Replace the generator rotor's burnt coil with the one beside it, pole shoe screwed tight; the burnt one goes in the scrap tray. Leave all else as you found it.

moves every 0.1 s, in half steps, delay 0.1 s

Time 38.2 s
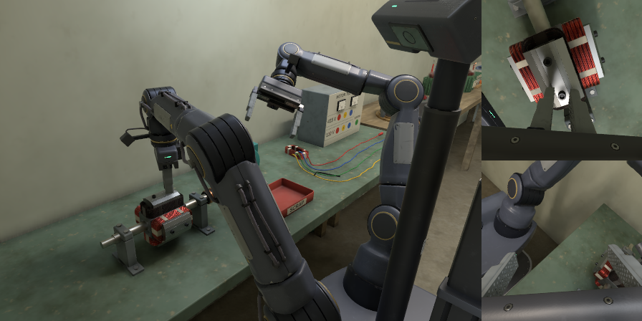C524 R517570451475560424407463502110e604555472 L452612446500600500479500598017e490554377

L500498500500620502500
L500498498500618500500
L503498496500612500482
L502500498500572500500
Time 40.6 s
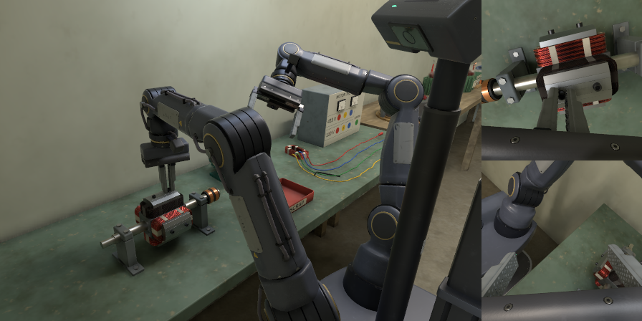C524 R517570451475560424407463502110e604555472 L452611446500600500416500446009e498552382

L502498498500380500500
L502498498500380500500
L502498498500382500500e521500520
L502498498500378500500
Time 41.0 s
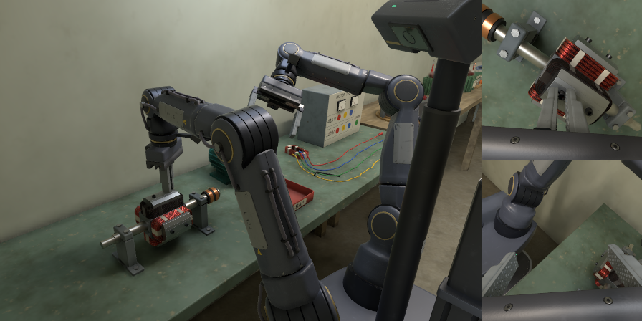C524 R517570451475560424407463502110e604555472 L452611446500600500486500401009e501551384

L502498498500380500500
L502498498500380500500
L502498498500382500500
L502498498500382500500
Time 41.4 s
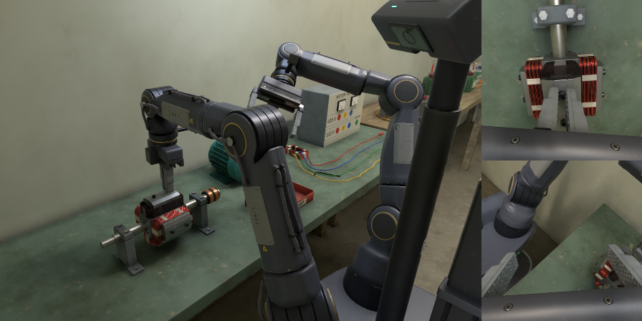C524 R517570451475560424407463502110e604555472 L452611446500600500567500425009e505551388

L502498498500382500500
L502498500500380500500
L502498500500378500500e525508531
L502498500500382500500
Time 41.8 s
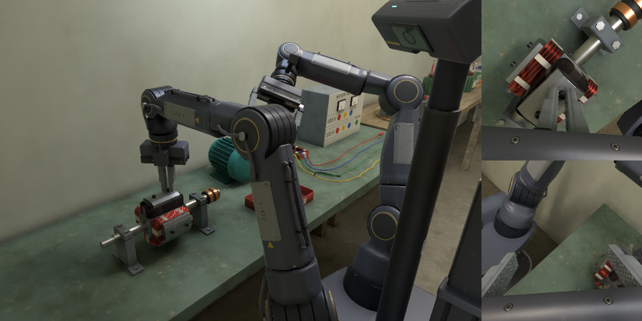C524 R517570451475560424407463502110e604555472 L452611446500600500600500502008e510552393

L502498500502388500510
L502498500502428500509
hold
L502498498500496500500
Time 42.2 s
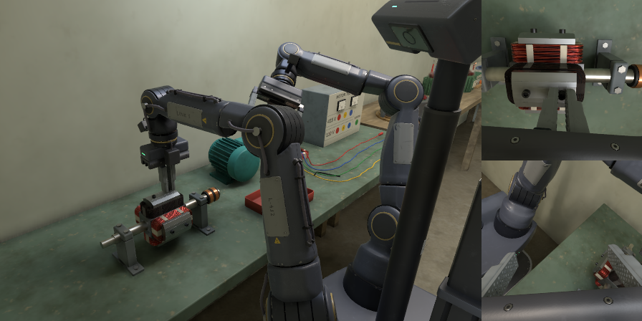C524 R517570451475560424407463502110e604555472 L452611446500600501574500568008e514553397

hold
L500498498
hold
hold
hold
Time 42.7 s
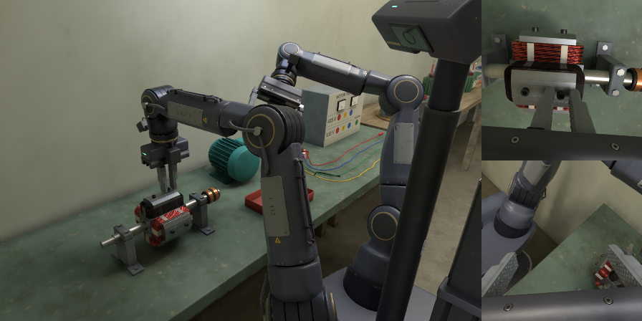C524 R517570451475560424407463502110e604555472 L452611446500600500572500569017e514553397

L500500498500548500500
L500500498500596500500
L500498498500620500500
L500498498500618500500
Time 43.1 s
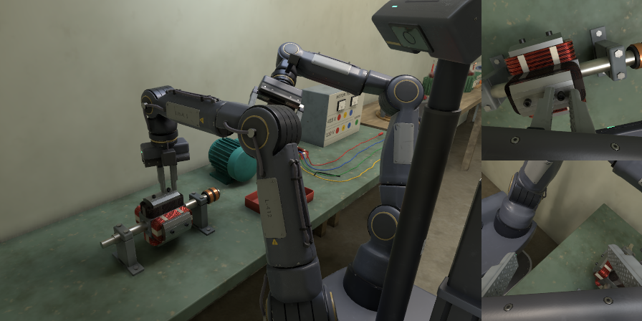C524 R517570451475560424407463502110e604555472 L452611446500600500595500532017e512553395

L500498498500618500500
L500498498502622500500
L502498498502622500500
L501500496500618500500
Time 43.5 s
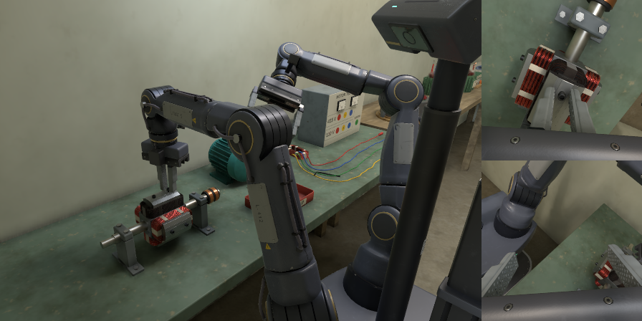C524 R517570451475560424407463502110e604555472 L452611446500600500586500449017e507552390

L500500498500618500500e484500487
L500498498500620500500
L502498498500620500500
L500500498500618500500
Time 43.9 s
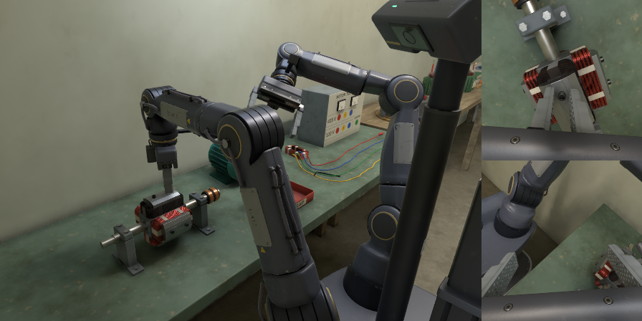C524 R517570451475560424407463502110e604555472 L452611446500600500518500402017e503551386

L502500498500618500500
L502500498502622500500
L502498498502620500500
L500498498500620500500
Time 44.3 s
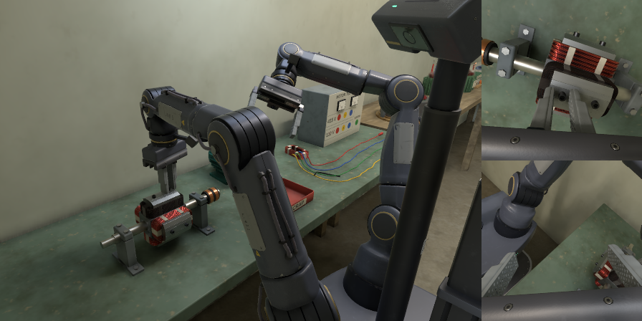C524 R517570451475560424407463502110e604555472 L452612446500600500438501421017e499552383

L500498498500622502500
L500500498500618500500
L502500498500618500500
L502500498500620500500
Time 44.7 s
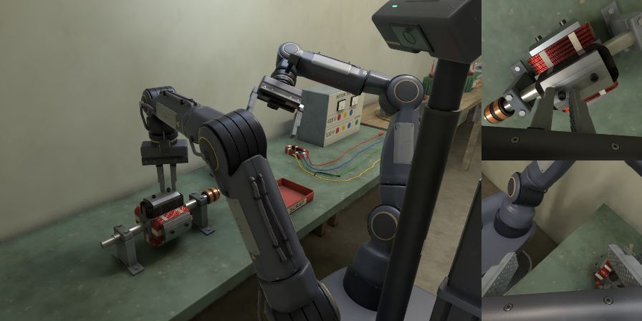C524 R517570451475560424407463502110e604555472 L452611446500600500400500495017e496552380

L502498498500620500500e490504496
L500498498500620500500
L502498500502620500500
L500500498502620500500
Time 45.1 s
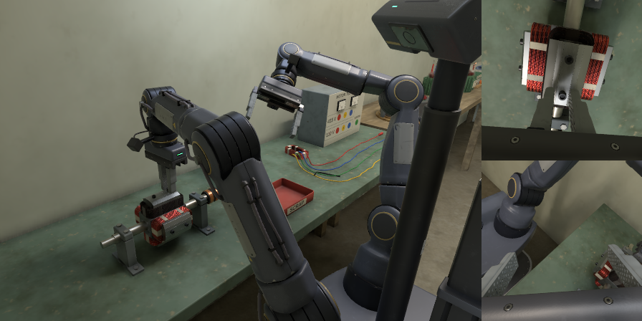C524 R517570451475560424407463502110e604555472 L452612446501600500432500573017e493553379

L500498498500618502500
L500498498500618502500
L502498500500618500500
L500500498500618500500
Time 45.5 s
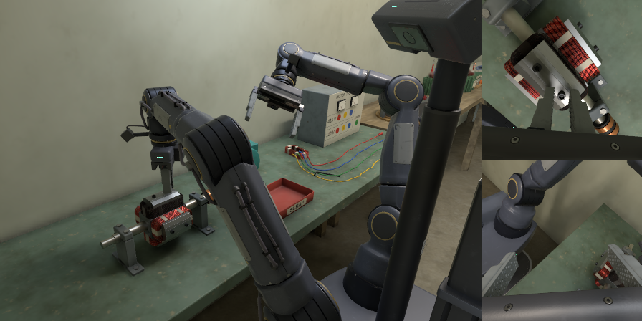C524 R517570451475560424407463502110e604555472 L452611446500600500510500599017e490554377

L502500498500618500500
L502500498500614500482
L502498498500574500500
L500498498502530500500
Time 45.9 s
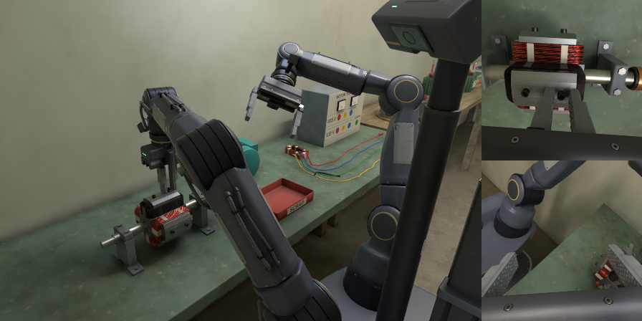C524 R517570451475560424407463502110e604555472 L452612446500600500579500562017e487556375

hold
L502500498500500500500
L502500500
hold
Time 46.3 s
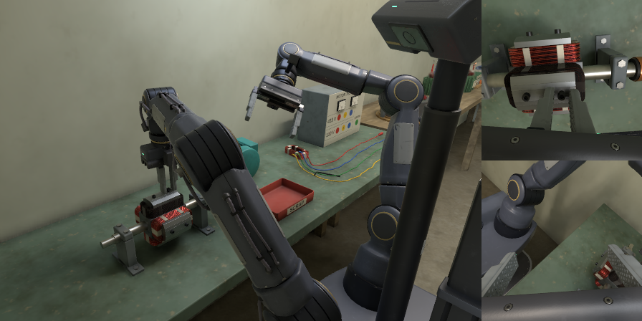C524 R517570451475560424407463502110e604555472 L452612446500600500582500557011e486556375

hold
L502498500500492500500
L500498500500452500500
L500498500502410500500
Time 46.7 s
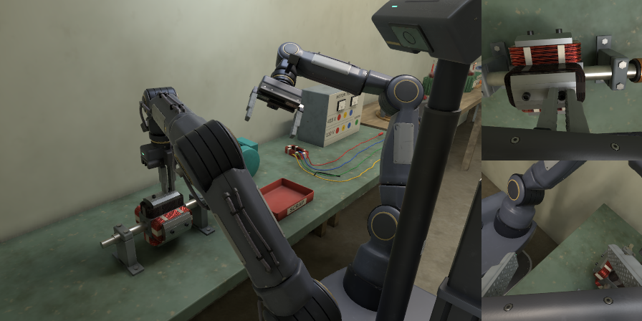C524 R517570451475560424407463502110e604555472 L452612446500600500579500561009e486556375

L500498500502384500500
L500498500500378500500
L500498498500378500500e520492512
L500498498500380500500
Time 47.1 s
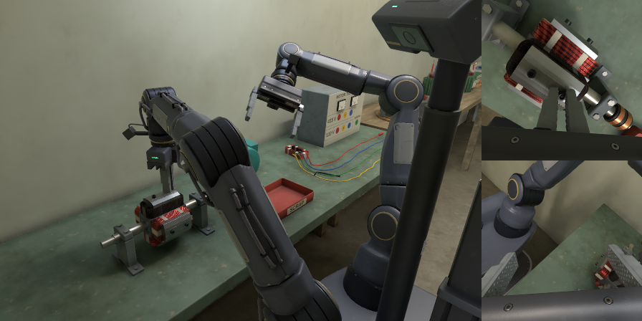C524 R517570451475560424407463502110e604555472 L452612446501600500511500599009e488555376

L500498498500378500500
L500498498500378500500
L500498498500378500500
L500498498500380500500
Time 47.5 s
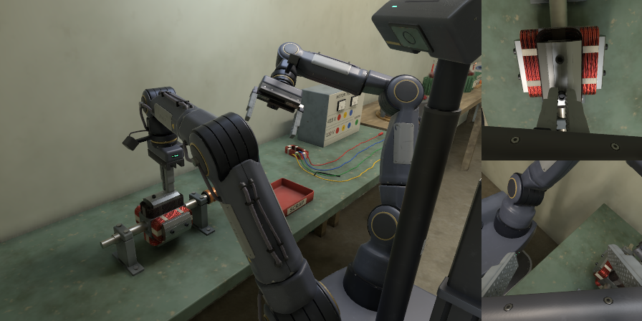C524 R517570451475560424407463502110e604555472 L452612446500600501431500572009e492554378

L500498498498382500500
L502498498498382500500
L502498498500378500500
L502498498500378500500
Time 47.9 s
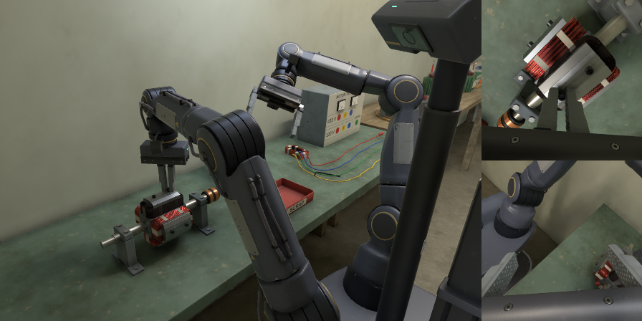C524 R517570451475560424407463502110e604555472 L452612446500600500400500496009e495553380

L502498498500380500500
L502498498500380500500
L502498498500378500500e521498518
L502498498500380498500
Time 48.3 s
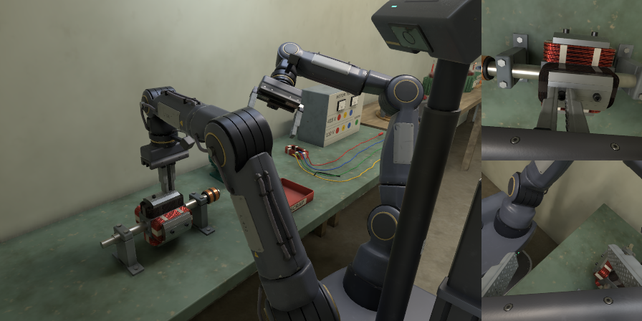C524 R517570451475560424407463502110e604555472 L452612446500600500438500422009e498552382

L502498498500380498500
L502500498500382500500
L502500498500380500500
L502500498500380500500
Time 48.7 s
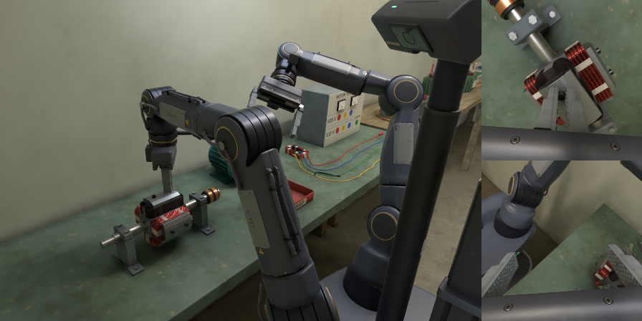C524 R517570451475560424407463502110e604555472 L452612446500600500519500402009e502552385

L502500498500382500500
L502500498500380500500
L502500498500378500500e526502527
L502500498500380500500
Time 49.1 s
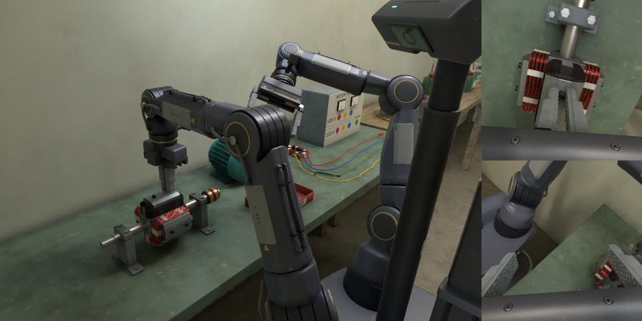C524 R517570451475560424407463502110e604555472 L452612446500600500587500450009e506552389

L502500500500382500500
L502500500500382500500
L502500500500382500500
L502500500500390500500
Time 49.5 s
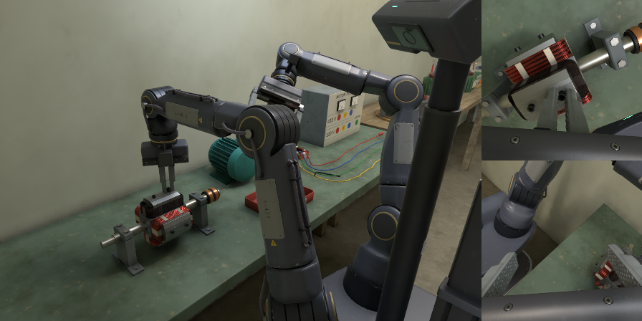C524 R517570451475560424407463502110e604555472 L452611446500600500595500532009e511552394

L502500500500428500500
L500500498500472500500
hold
hold
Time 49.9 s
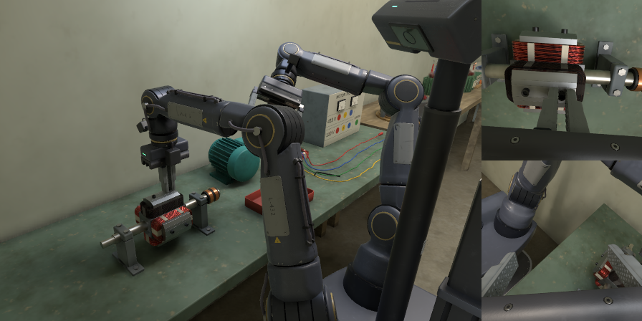C524 R517570451475560424407463502110e604555472 L452611446500600500573500569009e514553398

L500500498500500500511
hold
hold
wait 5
L502496498502524500500
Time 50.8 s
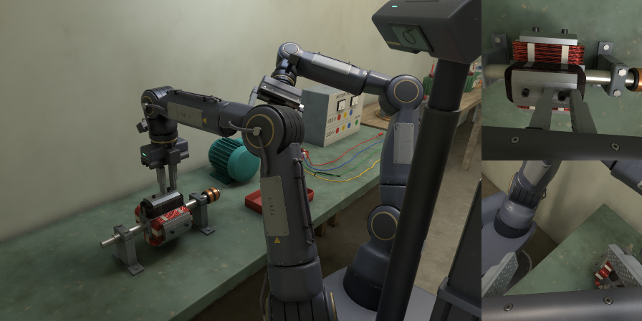C524 R517570451475560424407463502110e604555472 L452612446500600500573500569020e514553398

L502494498502570500500
L500492498500604500500
L500490498500616500500
L500488498500618500500
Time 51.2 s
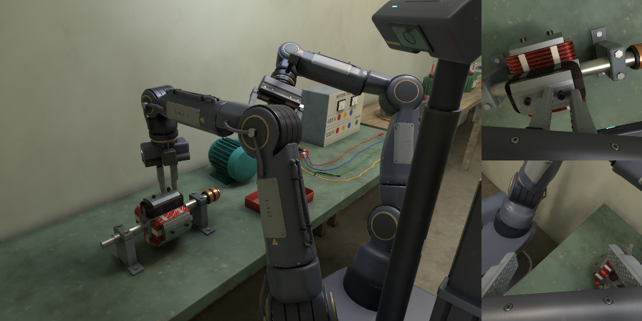C524 R517570451475560424407463502110e604555472 L452611446500600500594500534020e511552394

L500486498502618500500
L500486498500618500500
L499484496500618500500
L495488493500614500500
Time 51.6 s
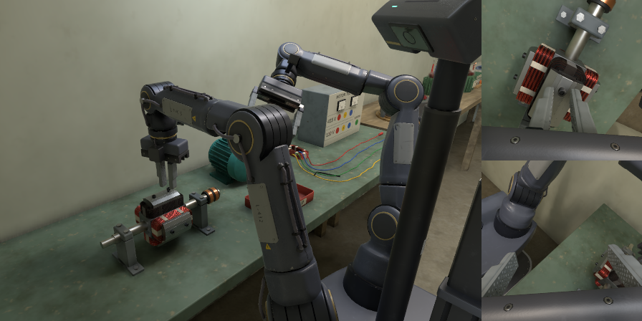C524 R517570451475560424407463502110e604555472 L452608446500600500587500451020e506552389

L492490488502616500500e483500483
L490496486500616500500
L489498484500618500500
L485498483500618500500
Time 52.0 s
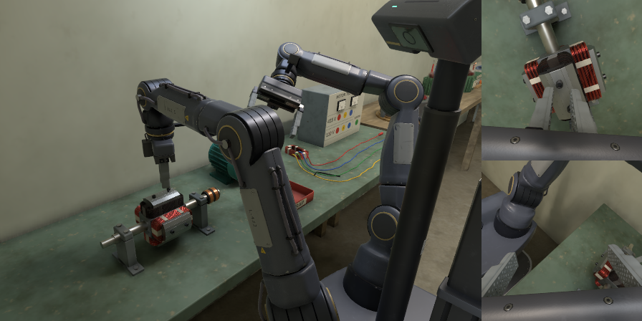C524 R517570451475560424407463502110e604555472 L450607444500600500523500403020e503552385

L485498483500616500500
L487498484500616502500
L489498484502616500500
L490500486500618500500
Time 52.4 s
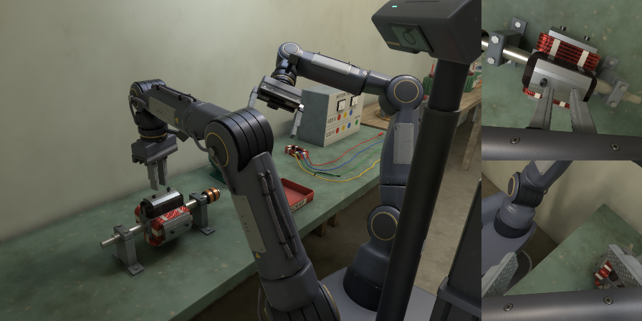C524 R517570451475560424407463502110e604555472 L447607441500600500443500418020e498552381

L490502488500620500500
L493504491500616502500
L495504491500616500500
L497506495500618500500
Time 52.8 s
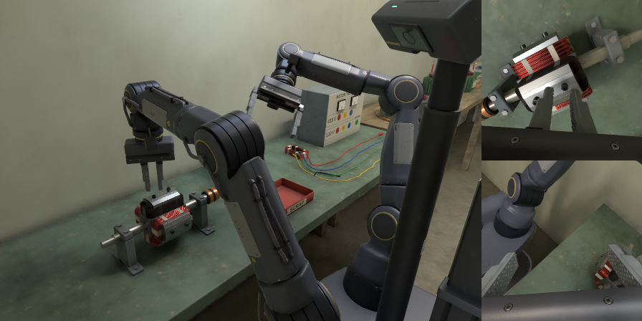C524 R517570451475560424407463502110e604555472 L445607439500600500401500488020e494553377

L498508498500618500500
L500510498500620502500
L500508498502618502500e493502493
L500508498502618500500
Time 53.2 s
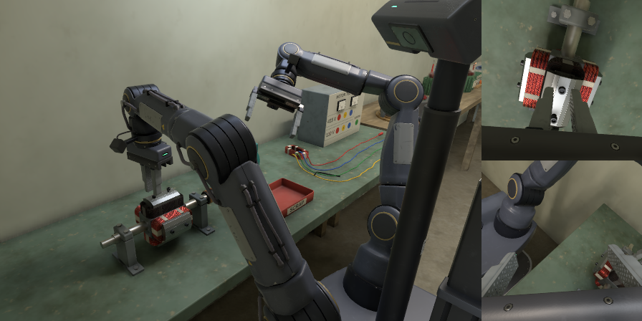C524 R517570451475560424407463502110e604555472 L444609438500600500425500566020e491554375

L502508498500618500500
L502508498500620500500
L500508498500616500500
L500506498500614500500
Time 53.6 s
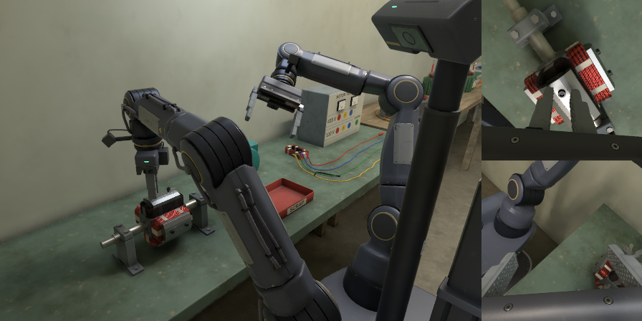C524 R517570451475560424407463502110e604555472 L444611438500600500500500600020e489554373

L502504498500616502500
L502502498502594502500
L500500498502546500500
L500500500500512500500
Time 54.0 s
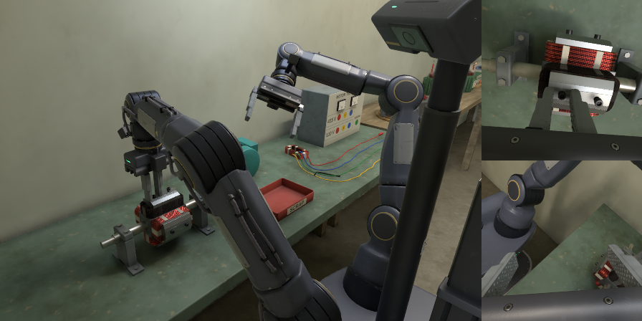C524 R517570451475560424407463502110e604555472 L444612438500600500570500571020e487555371

L502500500
L502498498500500500500
L502498498
hold
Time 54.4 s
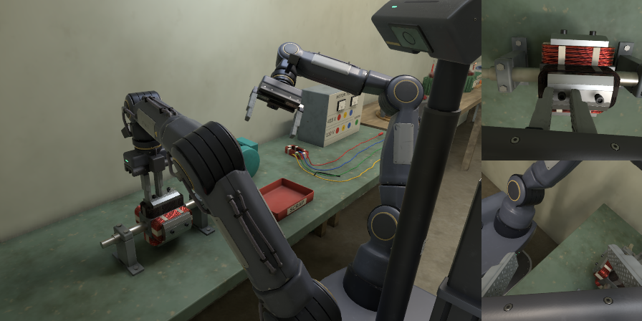C524 R517570451475560424407463502110e604555472 L444612438500600500574500567020e486555371

L502498500500500500480
hold
hold
hold
hold
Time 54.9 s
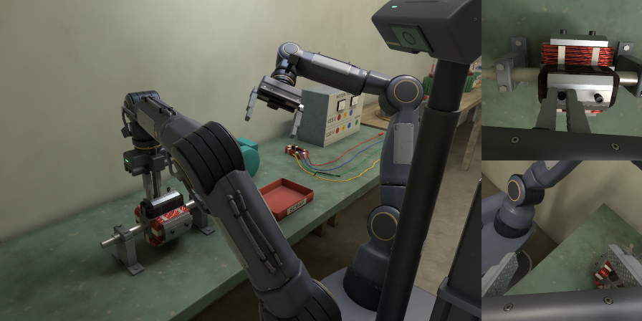C524 R517570451475560424407463502110e604555472 L444612438500600500574500567009e486556372

hold
L500500498500474500500
L500500498500428500500
L500500498500394500500
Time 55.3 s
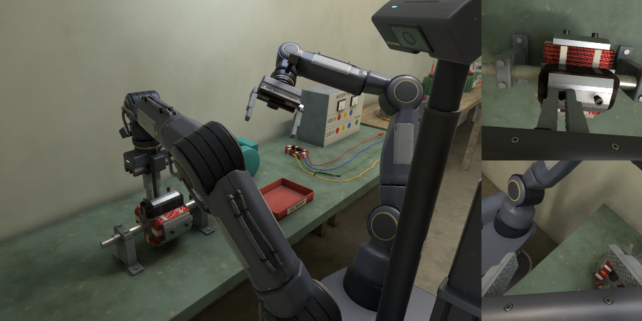C524 R517570451475560424407463502110e604555472 L444612438500600500565500576008e486555372

L502500498500382500500
L502500498500382500500
L502500498500382500500
L502500498500382500500e516494513
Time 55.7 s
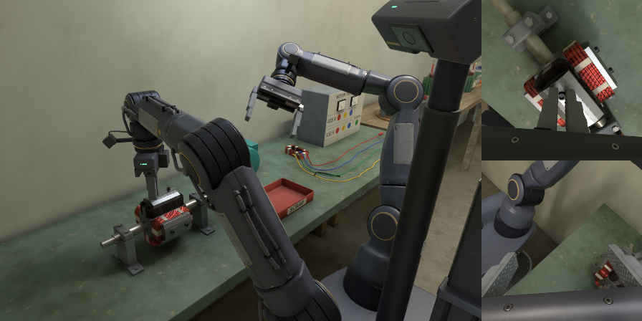C524 R517570451475560424407463502110e604555472 L444612438500600500488500599008e489554373

L502500498500380498500
L502500498500382498500
L502500498500380500500
L502500498500382500500
